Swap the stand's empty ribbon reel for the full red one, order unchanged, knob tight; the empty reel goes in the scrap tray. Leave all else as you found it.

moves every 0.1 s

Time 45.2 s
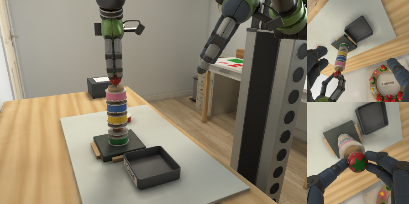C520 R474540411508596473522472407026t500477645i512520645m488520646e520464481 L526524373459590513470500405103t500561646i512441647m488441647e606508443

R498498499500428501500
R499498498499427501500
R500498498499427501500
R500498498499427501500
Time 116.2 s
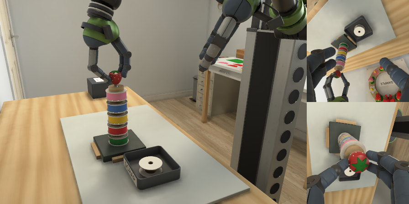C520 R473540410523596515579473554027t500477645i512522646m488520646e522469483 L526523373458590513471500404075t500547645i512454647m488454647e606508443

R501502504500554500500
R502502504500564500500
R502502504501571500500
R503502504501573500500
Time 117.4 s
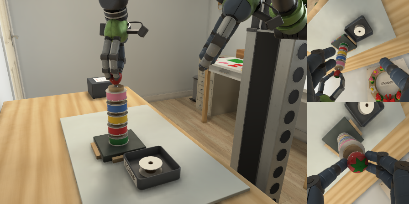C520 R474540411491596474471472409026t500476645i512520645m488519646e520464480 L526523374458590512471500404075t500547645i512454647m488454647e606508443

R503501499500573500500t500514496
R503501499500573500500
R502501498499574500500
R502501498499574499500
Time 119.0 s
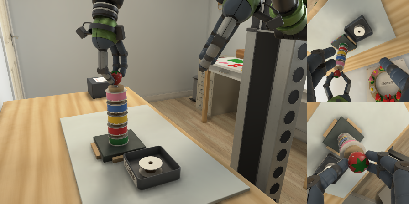C520 R474540410510596526532472591026t500477645i512521646m488520646e522469484 L526523373458590513471500404075t500547645i512454647m488454647e606508443

R500500503500507501500
hold
hold
hold
R500499502500495500500t500507498i500495499m500495499
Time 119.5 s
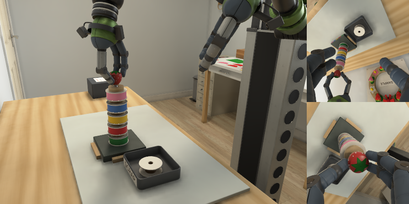C520 R474540410511596525537473589026t500477645i512521646m488520646e522469484 L526523373458590513471500404075t500547645i512454647m488454647e606508443

R500497502500489500500t500499500i500499500m500499500
R501497502500475500500t500498500i500501500m500501500
R502498502500461500500t500497500i500503500m500503500
R503498502500446500500t500497500i500504500m500504500
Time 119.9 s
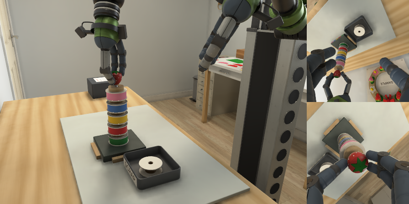C520 R474540410504596528515472595031t500474645i512522646m488522646e522469484 L526523374458590513471500404075t500547645i512454647m488454647e606508443

R503499502500436500500t500495500i500507500m500507500
R504499502499430500500t500495500m500507500
R503499502499428499500t500497500
R503499503499427499500i500502500
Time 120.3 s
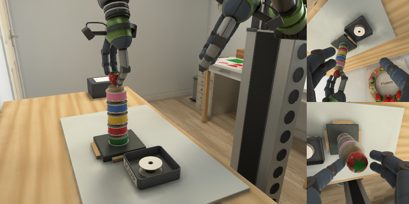C520 R474540411483596523443472577043t500469645i512529646m488529646e521468483 L526523373458590513471500404075t500547645i512454647m488454647e606508443

R502498503500427499500
R502498504500427499500
R502498504500427500500
R502499504500427500500
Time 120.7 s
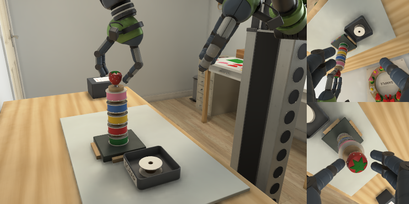C520 R474540411472596502404472506044t500469645i512529646m488530646e520466482 L526523373458590513471500404075t500547645i512454647m488454647e606508443

R501499504500427500500
R500499504500427499500
R500499504501427499500
R500499504501427499500
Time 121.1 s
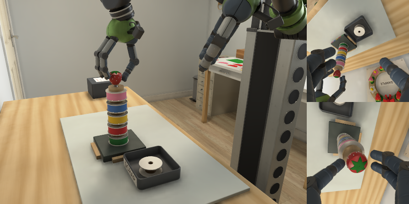C520 R474540411481596480434472431044t500469645i512529646m488530646e520465481 L526523373458590513471500404075t500547645i512454647m488454647e607508443

R500498503500427500500
R499499503500427500500
R499499502500427500500
R499498502501427500500
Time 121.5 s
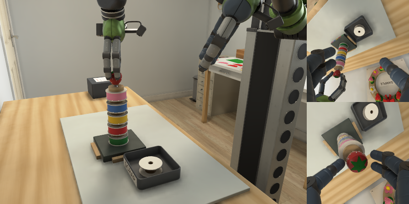C520 R473540411503596472510472405044t500469645i512529646m488530646e521465481 L526523373458590513471500404075t500547645i512454647m488454647e606508443

R499499501500427501500
R499499501500427501500
R500499501500427501500
R500499501500427500500
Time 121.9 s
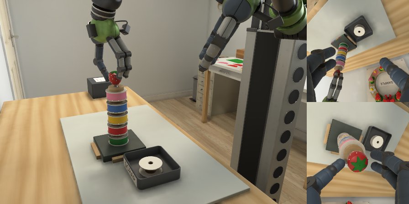C520 R473540411523596484580472446044t500469645i512529646m488530646e521467482 L526523373458590513471500404075t500547645i512454647m488454647e607508443

R500499500500427500500
R500499500500427500500
R500499500499429501500
R501499500499435501500
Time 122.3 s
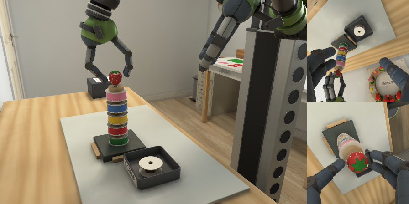C520 R474540411528596508592471526044t500469645i512529646m488530646e522468483 L526523373458590513471500404075t500547645i512454647m488454647e607508443

R501499500499445501500
R501499501499464501500
R500499501499482500500
R500499502
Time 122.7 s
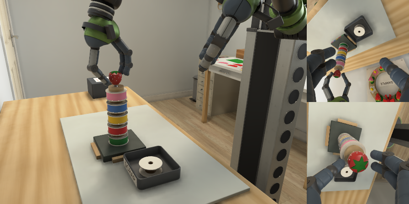C520 R473540410519596519568473568044t500469645i512529646m488530646e522469483 L526523373458590513471500404075t500547645i512454647m488454647e606508443

hold
R501499502500500500500
hold
R502499502t500508500i500495500m500492500
R502499503500502500500t500510500m500490500
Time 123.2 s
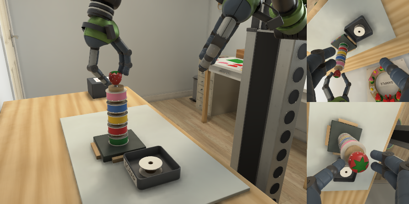C520 R473540410520596519568472568042t500470645i512529646m488529646e522469483 L526523373458590513471500404075t500547645i512454647m488454647e606508443

R503499504500503500500t500505500m500496500
R502499503500505500500t500501500i500496500m500495500
R502499503500507500500t500499500i500496500
R501499503500511500500i500496500
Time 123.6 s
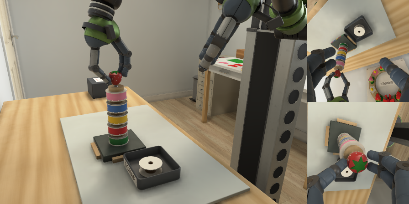C520 R474540411520596519570472566032t500474646i512524646m488522646e522470484 L526523373458590513471500404075t500547645i512454647m488454647e607508443

R501499503500520500500t500505499i500499500
R501499503500533500500t500511497i500496498m500495498
R500499503501547500500t500516495i500492497m500491497
R500499504501559500500t500516494i500492497
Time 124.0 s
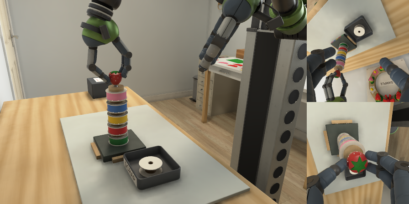C520 R474540411526596511588472537028t500475645i512520645m488519646e522470483 L526523373458590513471500404075t500547645i512454647m488454647e607508443

R501498505500567500500t500516495i500492498m500491497
R502498505500571501500
R503498505501572501500i500491498
R503498504501572500500
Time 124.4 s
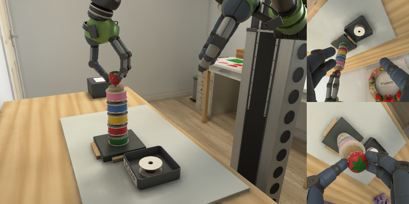C520 R473540411526596488588472462027t500476645i512520646m488519646e522469483 L526523373458590513471500404075t500547645i512454647m488454647e607508444

R504498504501572500500
R504498503501573500500
R504498503501573500500
R504498502500572500500
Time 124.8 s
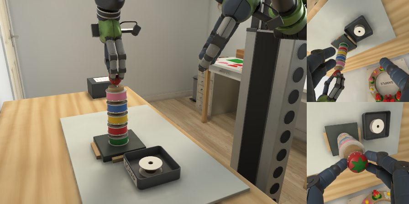C520 R474540411508596473528472408027t500476645i512520646m488519646e521466481 L526523374458590513471500404075t500547645i512454647m488454647e607508444

R504498502500572500500
R504498501500572499500
R504498501500572499500
R503498500500572499500
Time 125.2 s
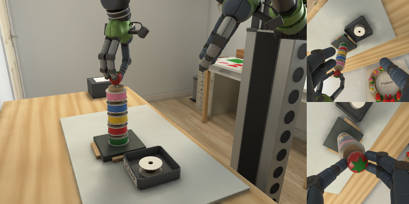C520 R474540411485596476450472418026t500476645i512520646m488519646e520465481 L526523374458590513471500404075t500547645i512454647m488454647e606508443

R503498499500573499500
R502498499499573499500
R502498499499573499500
R501498499499572500500
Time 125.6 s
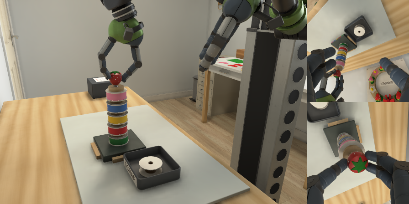C520 R474540411473596493407472475026t500476645i512520646m488519646e520466482 L526523373458590513471500404075t500547645i512454647m488454647e606508443

R500498499499572500500
R500498499499572500500
R499498500499572500500
R499498500499572500500
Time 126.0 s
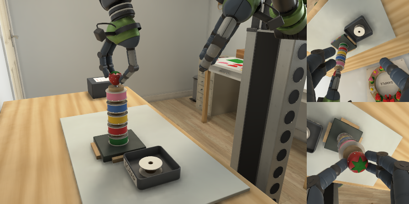C520 R474540411479596519427472562026t500476645i512520646m488519646e521467483 L526523373458590513471500404075t500547645i512454647m488454647e606508443

R499498501499572500500
R498498501499572501500
R498498502499568501500
R499498502499561501500
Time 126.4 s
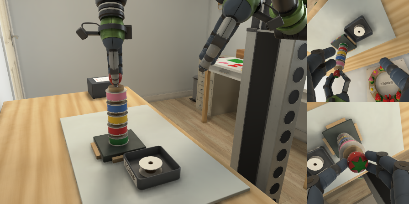C520 R474540411500596528498472596026t500476645i512520646m488519646e522469484 L526523373458590513471500404075t500547645i512454647m488454647e607508443

R499498502499546501500
R500498502500527501500
hold
R501498502500503500500
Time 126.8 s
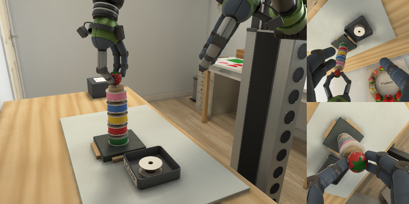C520 R474540410511596526537472589026t500476645i512520646m488519646e522470484 L526523373458590513471500404075t500547645i512454647m488454647e607508443

hold
hold
R501498502500496500500t500511497i500494498m500494498
R501498502500489500500t500504499i500498499m500498499
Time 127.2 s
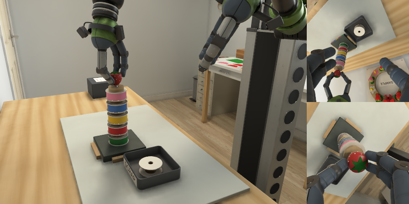C520 R474540410510596526535472589027t500476645i512520646m488519646e522470484 L526523373458590513471500404075t500547645i512454647m488454647e607508443

R501498502500475500500t500499500i500501500m500501500
R502498502500461500500t500498500i500502500m500502500
R503499502500447500500t500497500i500503500m500503500
R504499502500436500500t500496500i500504500m500504500
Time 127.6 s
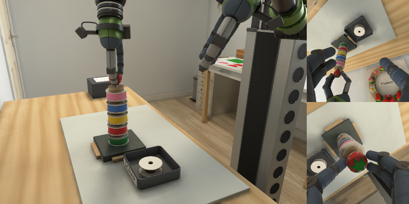C520 R474540411500596528499472596032t500473645i512522646m488522646e522469483 L526523373458590513471500404075t500547645i512454647m488454647e607508443

R504500502499430500500t500494500i500507500m500508500
R503499502499428499500t500496500
R502499503499427499500t500499500
R502499504500427499500i500502500
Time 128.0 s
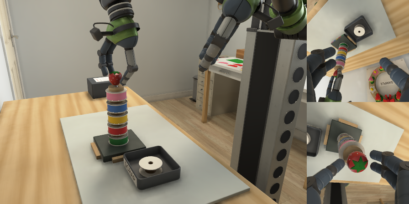C520 R474540411479596519428472563043t500468645i512528646m488529646e521468483 L526523373458590513471500404075t500547645i512454647m488454647e606508443

R502499504500427499500
R502498504500427499500
R501498504500427499500
R501499504500427500500
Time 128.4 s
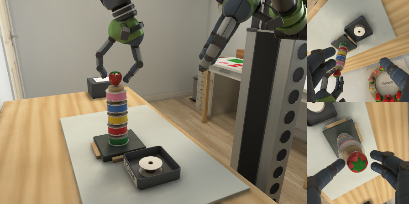C520 R474540411473596493407472475043t500469645i512529646m488529646e520466482 L526523373458590513471500404075t500547645i512454647m488454647e607508443

R501499504500427500500
R501499504500427500500
R500499504501427499500
R499499503501427499500
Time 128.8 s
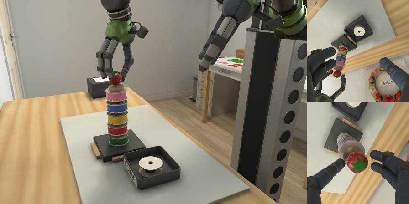C520 R474540411488596475459472413043t500469645i512529646m488529646e521466482 L526523373458590513471500404075t500547645i512454647m488454647e607508443

R499498503501427500500
R499498502500427500500
R500499502500427500500
R499499501500427500500
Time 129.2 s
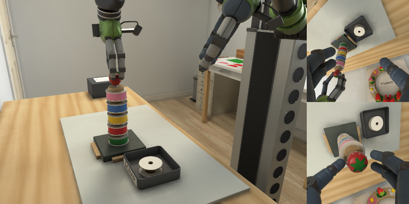C520 R474540411512596474540472413043t500469645i512529646m488529646e521466481 L526523373458590513471500404075t500547645i512454647m488454647e607508443

R499499501500427501500
R499499501500427501500
R500499501500427501500
R500499500500427500500
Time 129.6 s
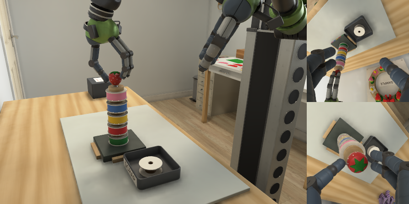C520 R474540411527596493592472474043t500469645i512529646m488529646e522467482 L526523373458590513471500404075t500547645i512454647m488454647e607508443

R501499499500427500500
R500498499499429500500
R501499500499435501500
R500499501499445501500
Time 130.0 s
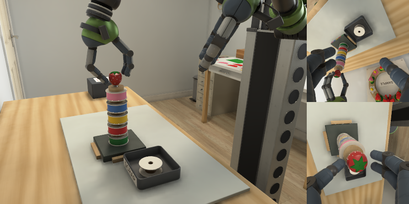C520 R474540410524596515582472550043t500469645i512529646m488529646e522468483 L526523373458590513471500404075t500547645i512454647m488454647e607508443

R501499501499464501500
R500499502499482500500
hold
hold
